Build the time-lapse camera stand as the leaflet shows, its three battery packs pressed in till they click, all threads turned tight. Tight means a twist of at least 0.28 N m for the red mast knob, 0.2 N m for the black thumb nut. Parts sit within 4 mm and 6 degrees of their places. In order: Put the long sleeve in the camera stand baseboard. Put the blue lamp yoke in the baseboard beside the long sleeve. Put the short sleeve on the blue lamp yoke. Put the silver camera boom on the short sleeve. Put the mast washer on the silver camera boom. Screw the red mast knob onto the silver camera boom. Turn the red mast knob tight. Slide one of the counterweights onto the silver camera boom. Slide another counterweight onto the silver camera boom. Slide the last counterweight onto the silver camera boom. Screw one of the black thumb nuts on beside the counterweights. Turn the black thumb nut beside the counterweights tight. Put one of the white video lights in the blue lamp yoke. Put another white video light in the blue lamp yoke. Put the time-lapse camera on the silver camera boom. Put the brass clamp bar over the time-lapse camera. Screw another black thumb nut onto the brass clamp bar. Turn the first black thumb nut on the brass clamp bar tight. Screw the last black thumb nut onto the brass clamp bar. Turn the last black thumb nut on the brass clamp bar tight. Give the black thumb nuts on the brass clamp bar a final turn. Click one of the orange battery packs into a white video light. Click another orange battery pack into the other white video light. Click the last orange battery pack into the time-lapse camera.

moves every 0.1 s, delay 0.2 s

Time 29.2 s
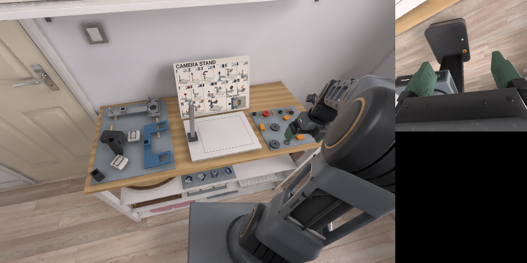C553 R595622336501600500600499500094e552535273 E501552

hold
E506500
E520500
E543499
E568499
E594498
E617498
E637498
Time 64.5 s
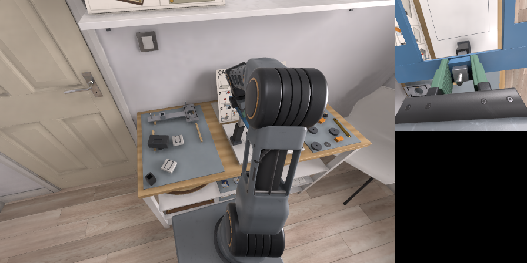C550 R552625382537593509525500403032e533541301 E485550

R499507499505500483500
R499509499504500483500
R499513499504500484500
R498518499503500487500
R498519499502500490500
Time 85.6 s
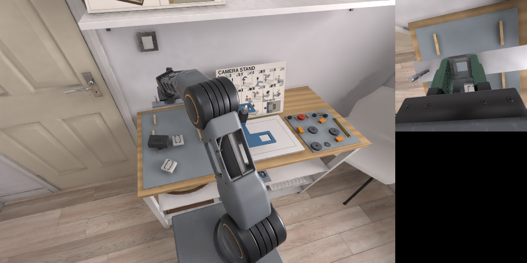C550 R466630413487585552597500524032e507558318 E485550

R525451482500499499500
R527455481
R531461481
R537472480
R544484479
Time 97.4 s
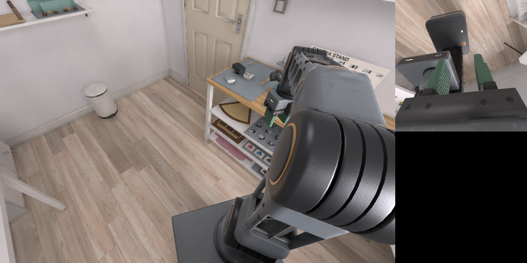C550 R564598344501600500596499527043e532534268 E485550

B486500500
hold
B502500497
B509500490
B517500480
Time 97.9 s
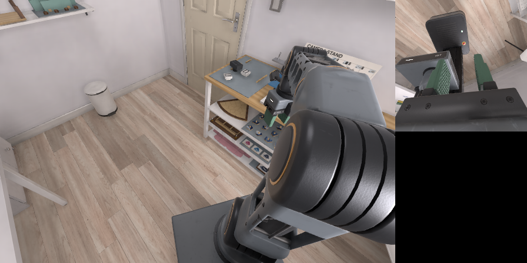C550 R564598344501600500596499527043e532534266 E485550

B524500470
B530499462
R501500500 B536499453
B543498447
B548498440
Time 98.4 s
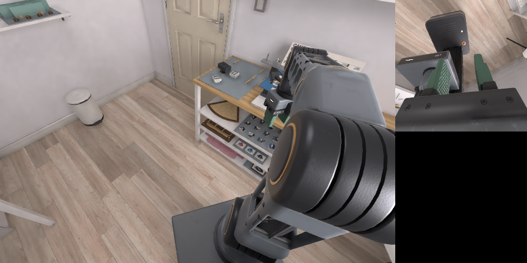C550 R564598344501600500596499527043e533534265 E485550

B552497433
B556497428
B559496424
B562496422
B563495420
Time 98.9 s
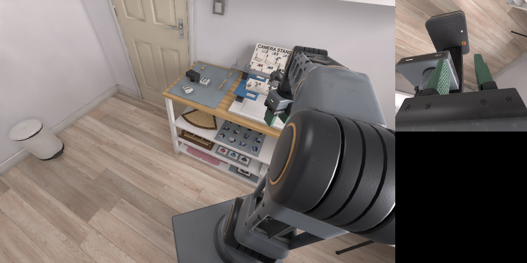C550 R565598344501600500596499527043e533534263 E485550

B564495419
B564495419
R501500500 B564495421
B562496423
B559496426
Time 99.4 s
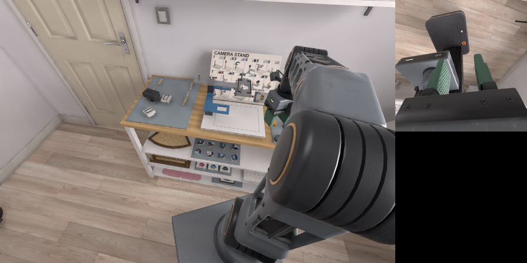C550 R565598344501600500596499527043e533534263 E485550

B555496430
B551496434
B547497442
B542498449
B536498456
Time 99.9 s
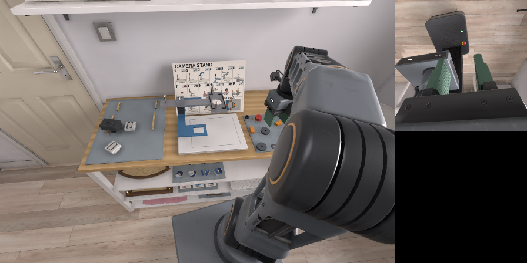C550 R565598344501600500596499527043e533534264 E485550

B530498462
B523499471
R499500500 B516499482
B509499490
hold
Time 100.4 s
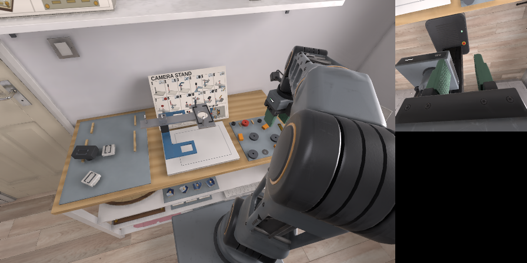C550 R565598344501600500596499527043e532534265 E485550

hold
hold
hold
R502507503500500500505 B500500500
R505515505
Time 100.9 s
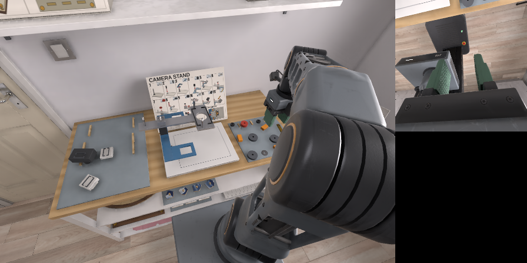C550 R564598344501600500596499527043e532534266 E485550

R510527509
R513537512
R515544514
R516547516
R517548516
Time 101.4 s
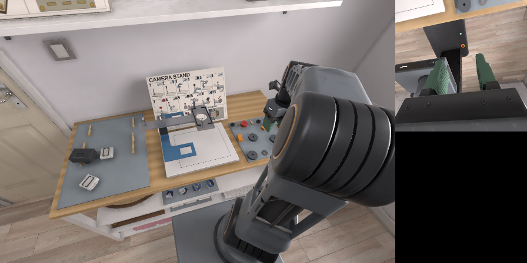C550 R569612348501600500596499527048e535534273 E485550

R517548516
R516548516500500500500
R516548516
R517548516
R517547516501500500500
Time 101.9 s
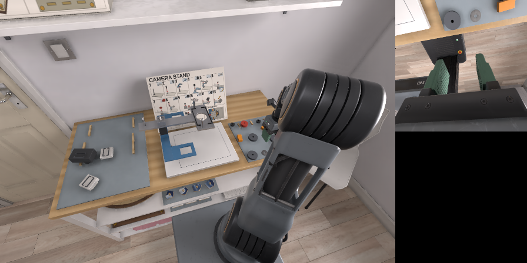C550 R578638357500600499596500527048e545539293 E485550

R516546515
R514541514
R511531511
R507520507
R504509503
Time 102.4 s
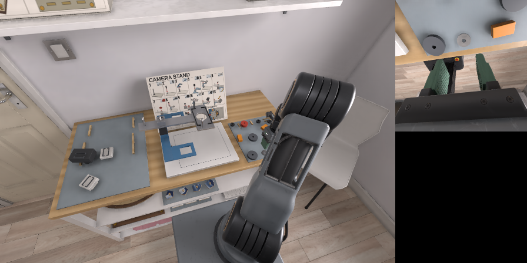C550 R586662365500600499596500527048e556551311 E485550

R501502501
hold
hold
R500506500
R500512500
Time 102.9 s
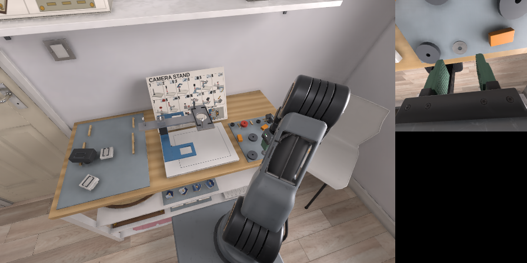C550 R587666366500600500596500527048e559555315 E485550

R499521500
R498526500
R498525500
R499520500
R500513500
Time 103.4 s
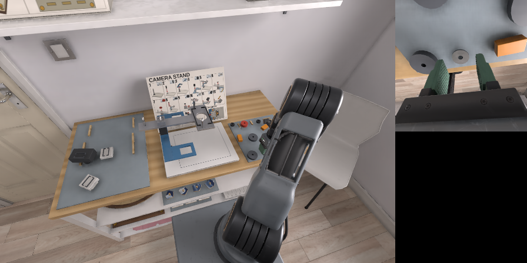C550 R587676366500600500596500527048e561559318 E485550

R500507500
hold
hold
R500500500
hold
R500500500500500500460
R500500500500500500460
R500500500500500500460
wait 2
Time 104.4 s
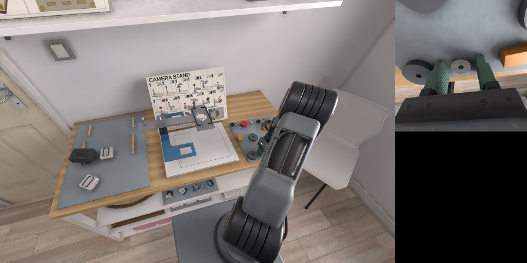C550 R587681366500600500596500527048e562563321 E485550

R500500500500500500462
hold
hold
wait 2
R500495500
R498488500
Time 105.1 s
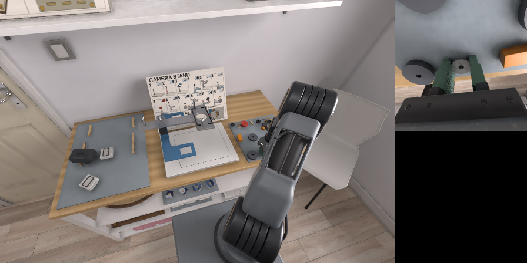C550 R587681366500600500596500527029e562563321 E485550

R492477500
R485469500
R477463499
R470461499
R466460500
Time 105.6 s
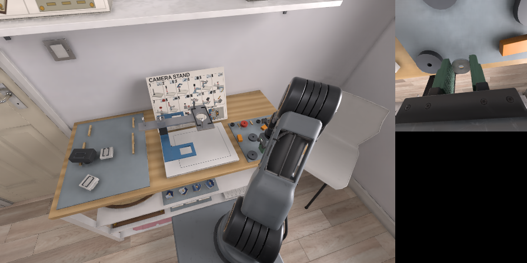C550 R583672366500600500596499527029e558557317 E485550

R465459500
R465459500
R465459500500501501500
R466460500
R466459500
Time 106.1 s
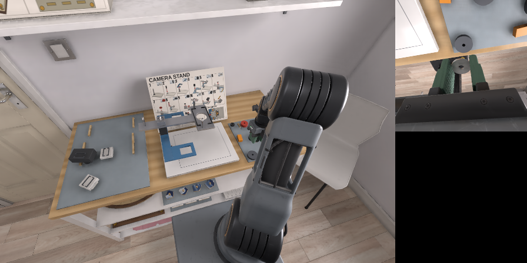C550 R566650366501600501596499527029e545544305 E485550

R465459500
R465459500
R465459500
R465459500
R465460500
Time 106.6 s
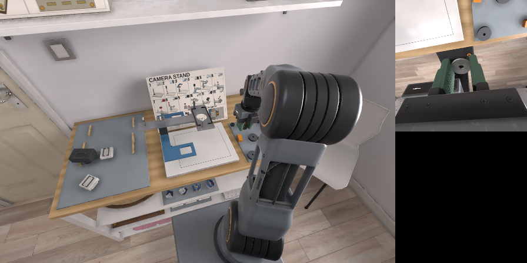C550 R547627366500600501597500526029e536537291 E485550

R464461500500501500500
R462467501
R458476501
R453488501
R450497500
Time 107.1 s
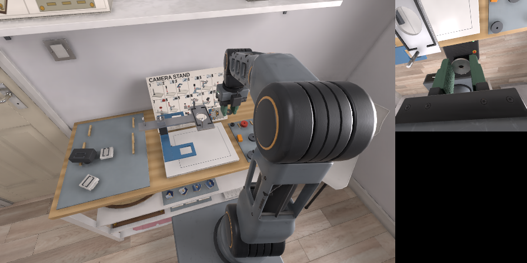C550 R527607365501600501597499525029e532535283 E485550

R448503500
R447504500
R446505500500501500500
R446505500
R446505500
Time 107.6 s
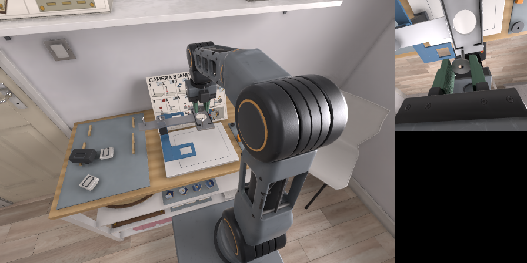C550 R500604365500600501597499525029e527536286 E485550

R447505500
R452507500
R460509500
R473510501
R485509501
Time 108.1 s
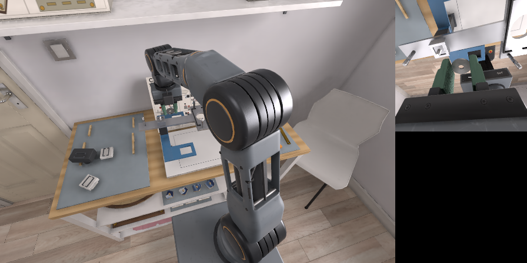C550 R472607364501600501597499524029e516540294 E485550

hold
R499501500
hold
hold
R500502500
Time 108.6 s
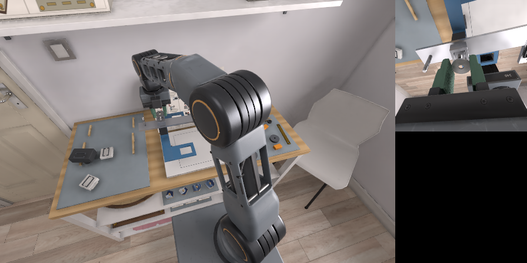C550 R464610365500600501597500524029e512542297 E485550

R499504500
R499507501
R499508501
R499508500
R499507500
R500505500
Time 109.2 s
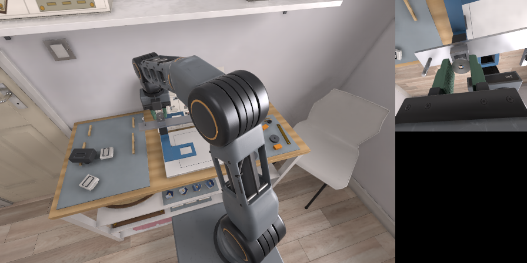C550 R463613365500600501597500524029e512543297 E485550

R500503500
hold
hold
hold
R500501500
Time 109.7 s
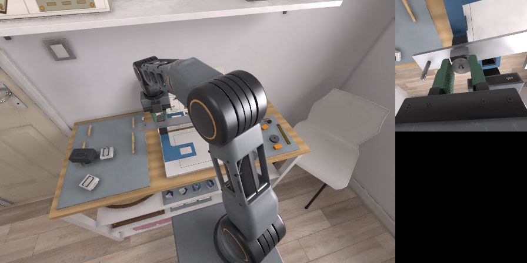C550 R463615365500600501597500524029e511543298 E485550

R500502500
R500504500
R500504500
R501503500
R501502500
hold
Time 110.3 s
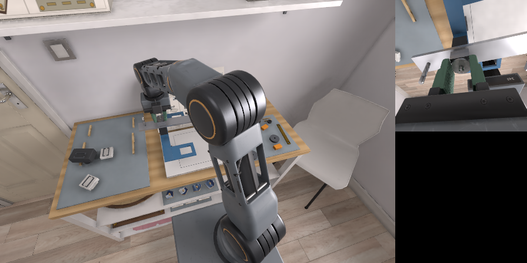C550 R463617365500600501597500524029e511543298 E485550

R500501501
hold
hold
R500501500500500500528
hold
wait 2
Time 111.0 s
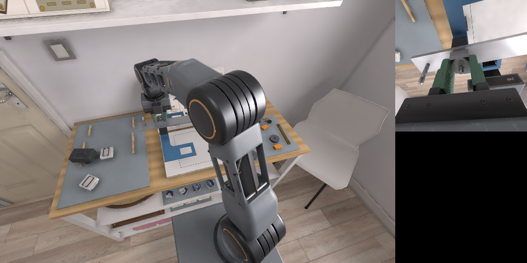C550 R463617365500600501597500524029e511543298 E485550

hold
hold
R500499500
R500494500
R502488500
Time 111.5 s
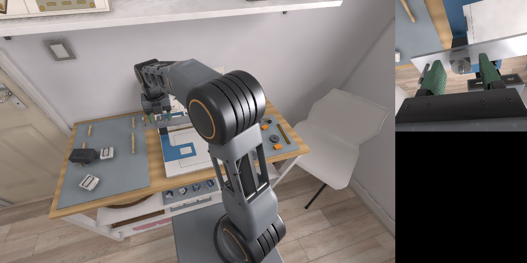C550 R463617365500600501597500524057e511543298 E485550

R509480498500497500500
R518475496500494500500
R532478497500491500500
R543485501499488500500
R549491509499486500500
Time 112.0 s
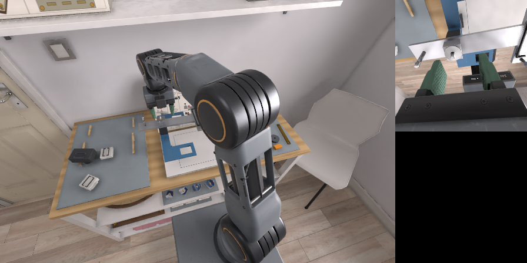C550 R469608364500600501595500530057e514541295 E485550

R551496516500485500500
R552500519500485500500
R553500520500485500500
R553500520500485499500
R553500521500485499500
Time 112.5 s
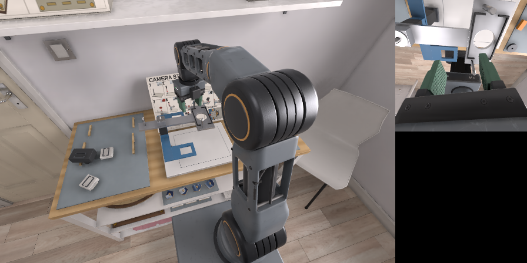C550 R496605370499600500584500555057e524538292 E485550

R552501521500485500500
R552501520500485500500
R552502520501485499500
R550505521501485499500
R544515521500485500500
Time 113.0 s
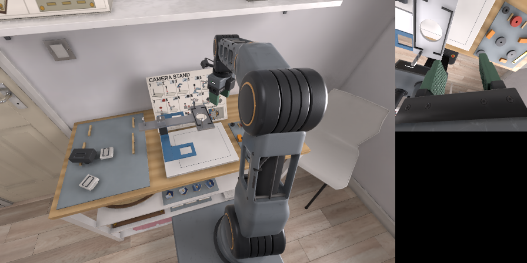C550 R524605381499600500565500576057e530540297 E485550

R537527521500485500500
R530538522501485500500
R525544522501485499500
R523547522500485499500
R523548522500485500500
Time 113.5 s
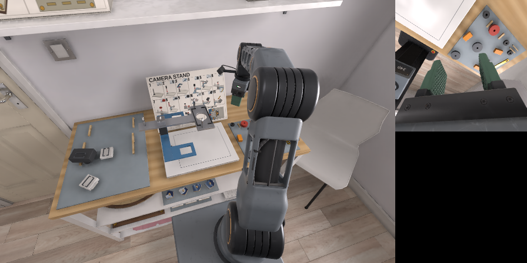C550 R545617392499600500541500591057e537545309 E485550

R523548521501485500500
R523548521501486500500
R523548522501486499500
R523549522501485499500
R522547521500485500500
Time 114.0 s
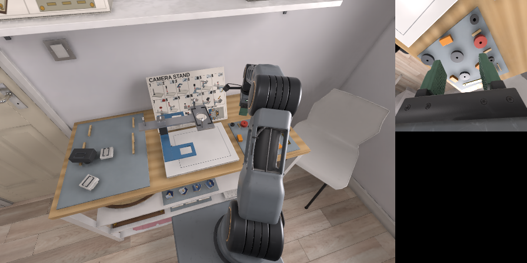C550 R558643404499600500515500599057e543559325 E485550

R520543519500487500500
R515533515501490500500
R509522509501494500500
R504511505501497500500
hold
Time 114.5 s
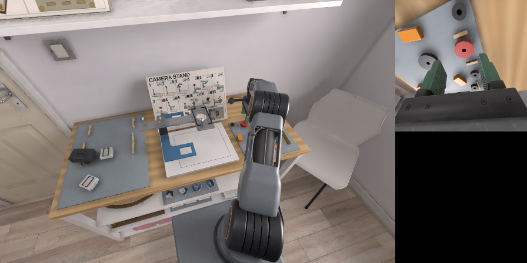C550 R568664413500600500491500600057e549579337 E485550

hold
hold
R500505500
R499512500
R499521500
R499526501500501499500
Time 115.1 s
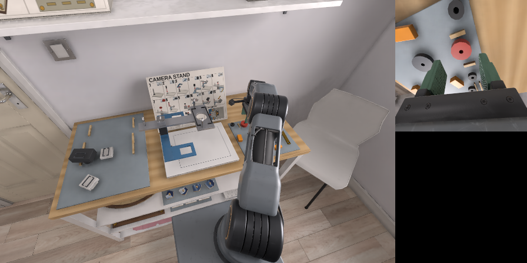C550 R568666414500600500490500599057e550582338 E485550

R499525500
R499519500
R500512500
R500507500
R500503500
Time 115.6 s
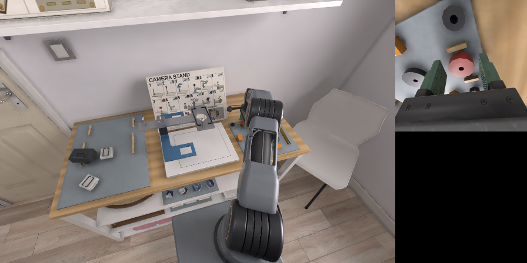C550 R568678414501600500491500600057e550588341 E485550

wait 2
R500500500500500500460
R500500500500500500460
R500500500500500500460
hold
R500500500500500500460
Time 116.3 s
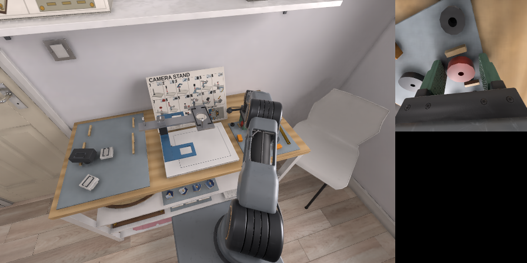C550 R568680414501600500491500600056e550590341 E485550

R500500500500500500460
R500500500500500500490
R500500500500500500490
R500500500500500500490
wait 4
R500494500
R499487499500499500500
R493477495500495500500
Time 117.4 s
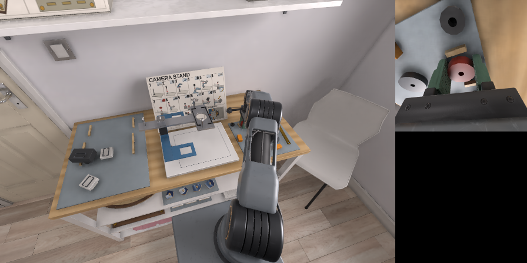C550 R568680414501600500491500600039e550590341 E485550

R487469490500491500500
R479463485499486500500
R473461481499483500500
R470460478499481500500
R470459477499479500500
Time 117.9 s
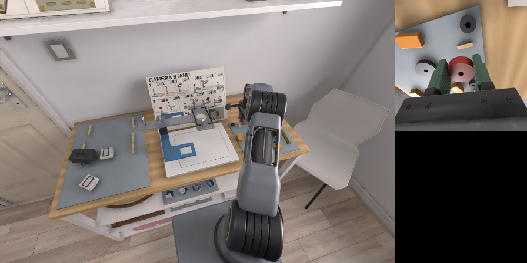C550 R563667410501600500478500598039e547577337 E485550

R470460478499479501500
R469460478500479501500
R469460478500480500500
R469460478499480500500
R470460478499479500500
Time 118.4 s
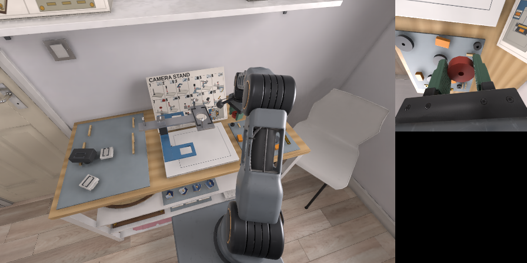C550 R546645398501600501444500583039e538556322 E485550

R470460478499479500500
R469460478500479501500
R469460478500479501500
R469461478499479500500
R467464479499480500500
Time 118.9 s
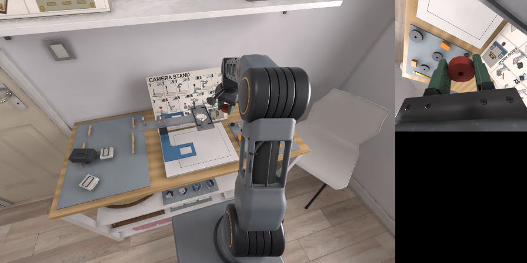C550 R530623386501600501417500555039e532544306 E485550

R462474482499480500500
R457483484500480500500
R451491486500479500500
R448497487499479501500
R447500489499480501500
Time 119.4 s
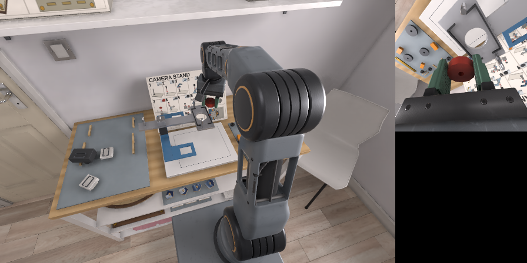C550 R510607375501600501402501520039e527539294 E485550

R446501489500480501500
R446501488500480501500
R447501488500480500500
R452503490500482500500
R459505492500484501500
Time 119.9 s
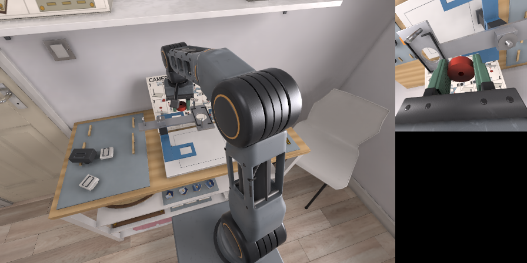C550 R481607368501600501402501482039e519540294 E485550

R473507494500489501500
R486507497500495501500
R495504499500498501500
hold
hold
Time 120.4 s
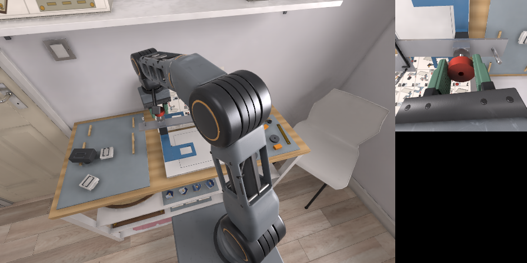C550 R463609364500600501409501458039e512542297 E485550

hold
R501502501
R501504501
R501507501
R501508500
R501509500
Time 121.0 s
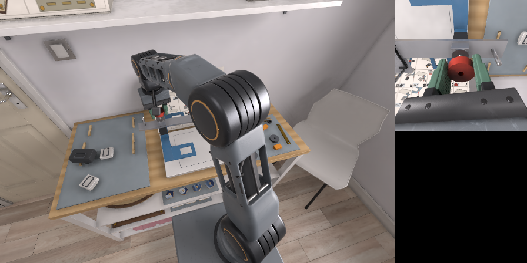C550 R463611364500600501409500458039e512542297 E485550

R500508500
R500506501
R500503501
R500502501
hold
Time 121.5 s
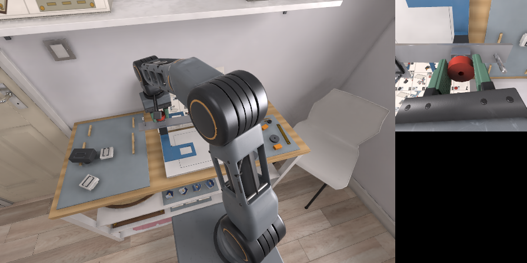C550 R463615364500600501409500458038e511543298 E485550

hold
R500502501500524500500
R500502501500547500500
R500502501500555500500
R500502501500556499500
R500502501500556499500
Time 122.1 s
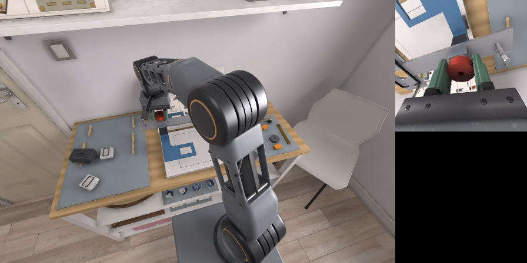C550 R463615364500600501400500500038e511543298 E485550

R500502501500556499500
R500502501500556499500
R500502501500557499500
R500502501500557499500
R500502501500556499500
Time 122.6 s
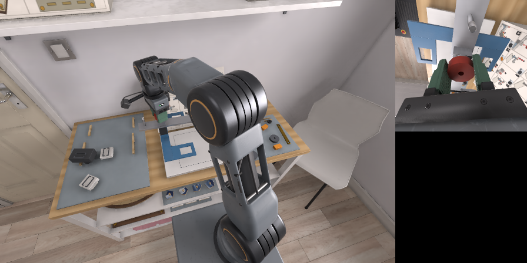C550 R463615364500600501450499586038e511543298 E485550

R500502501500556499500
R499502501500556499500
R499502501500557499500
R500502501500557500500
R500502501500556499500
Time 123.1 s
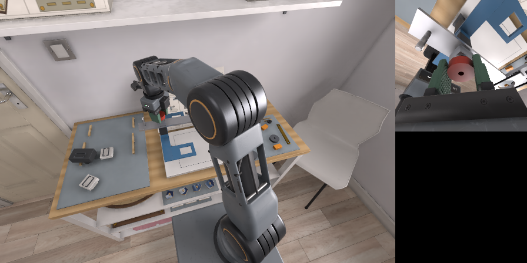C550 R463615364500600500550500587038e511543298 E485550

R500502501500556499500
R500502501500556499500
R500502501500556499500
R500502501500556499500
R500502501500557499500
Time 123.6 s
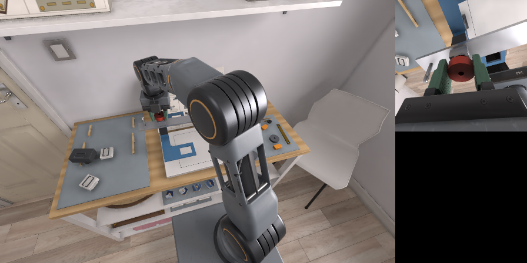C550 R463615364500600500600500501038e511543298 E485550

R500502501500557499500
R500502501500556499500
R500502501499556499500
R500502501499556499500
R500502501499556499500
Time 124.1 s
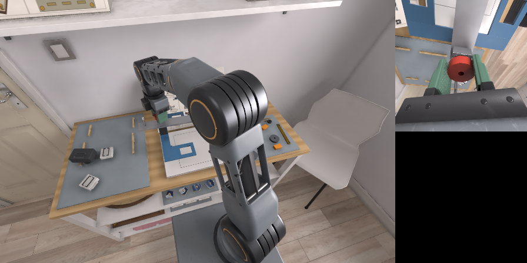C550 R463615364499600501551501414038e511543298 E485550

R500502501499556499500
R500502501499557499500
R500502501499553499500
R500502501499533499500
hold
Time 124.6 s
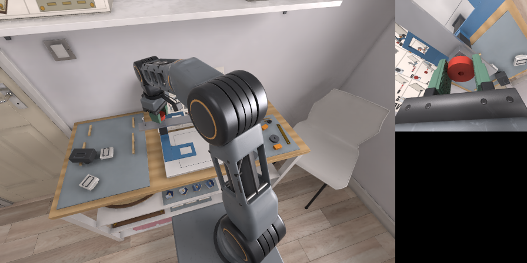C550 R463615364500600501452500413038e511543298 E485550

hold
R500502501500501499500
hold
hold
R500502501500500500515
